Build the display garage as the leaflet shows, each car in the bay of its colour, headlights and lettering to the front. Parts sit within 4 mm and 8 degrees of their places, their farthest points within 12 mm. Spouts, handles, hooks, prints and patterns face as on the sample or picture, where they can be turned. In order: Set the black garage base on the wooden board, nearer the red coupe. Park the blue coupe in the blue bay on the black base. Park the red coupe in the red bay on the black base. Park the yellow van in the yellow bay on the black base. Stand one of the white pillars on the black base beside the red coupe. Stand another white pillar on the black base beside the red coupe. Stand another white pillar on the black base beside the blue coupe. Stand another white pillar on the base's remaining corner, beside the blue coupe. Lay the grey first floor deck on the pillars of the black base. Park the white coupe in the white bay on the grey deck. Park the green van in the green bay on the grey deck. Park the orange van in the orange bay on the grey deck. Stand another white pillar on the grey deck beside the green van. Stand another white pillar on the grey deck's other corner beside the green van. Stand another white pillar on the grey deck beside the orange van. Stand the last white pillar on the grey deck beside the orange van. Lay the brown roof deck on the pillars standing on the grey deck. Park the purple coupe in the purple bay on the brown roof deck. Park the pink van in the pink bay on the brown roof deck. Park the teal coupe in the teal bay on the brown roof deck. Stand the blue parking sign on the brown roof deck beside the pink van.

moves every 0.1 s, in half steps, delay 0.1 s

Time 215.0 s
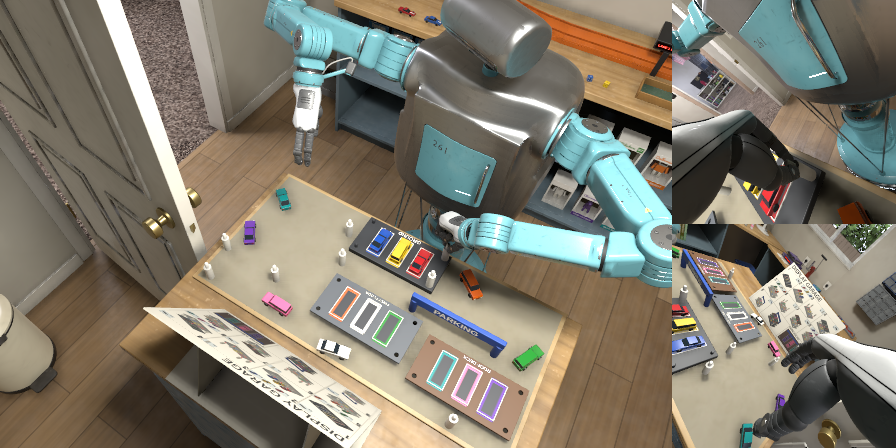C553 R492697453500600500477500403079t515500624i521594625m504594625e476670543 L574739414498600501545502411000t515465624i517445625m506456568e646673365

L503528496i500503499
L503512496
L503506496
L501506497
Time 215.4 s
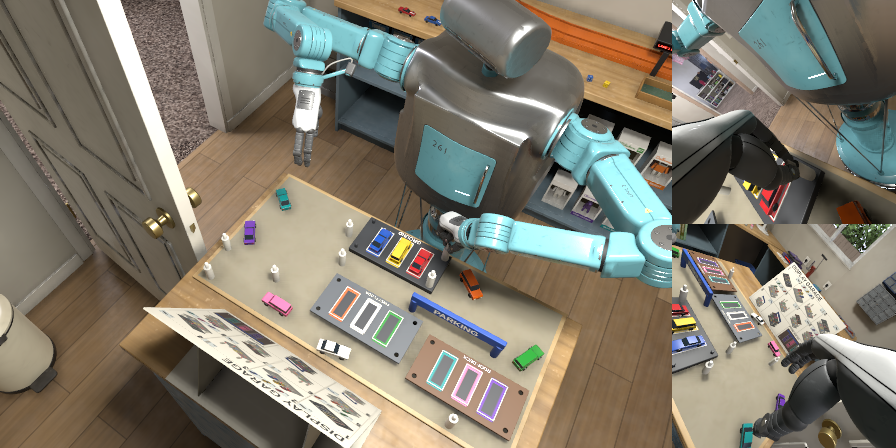C553 R492697453500600500477500403079t515500624i521594625m504594625e476670543 L574739413499600501545502411000t515464625i516444625m506456567e646673365

L500506500
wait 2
Lt500496499i500503499
L502504499t500499500i500501500
Lt500501500i500499500
Lt500502500i500499500
Lt500503500i500498500
L500504500t500503500i499497500
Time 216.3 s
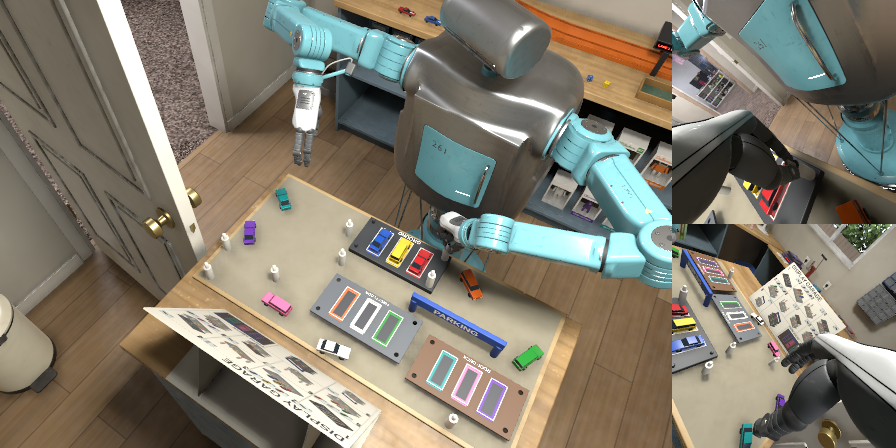C553 R492697453500600500477500403079t515500624i521594625m504594625e476670543 L574739413499600502545502411000t515465624i516443625m506456567e646673365

Lt500507500i499493500m500500501
Lt501508500i499491500m500500502
Lm500499504
Lt500502500i500498500m500499504
